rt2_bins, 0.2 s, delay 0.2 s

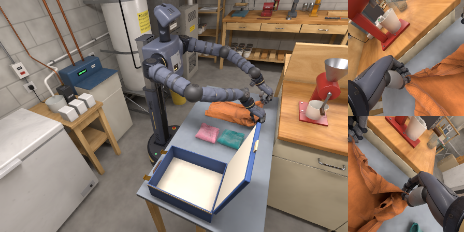R 699 -100 65, 0 0 -100, 99 14 0, 2, tips 16 39 122, 21 56 124, 4 57 124, -13 53 122, -28 55 109. L 721 119 71, 0 0 -100, -99 11 0, 0, tips 15 -41 123, 21 -55 125, 4 -54 125, -12 -50 122, -27 -52 109. Base. Camera 678 -1046 854, -39 66 -64, 89 45 -9

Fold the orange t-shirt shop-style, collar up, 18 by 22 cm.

0 132 128 121 128 128 128 255 128 128 128 128 128 128 128 128 128 128 128 128 128 128 128 133 128 120 128 128 128 255 128 128 128 128 128 128 128 128 128 128 128 128 128 128 128 128 128 128
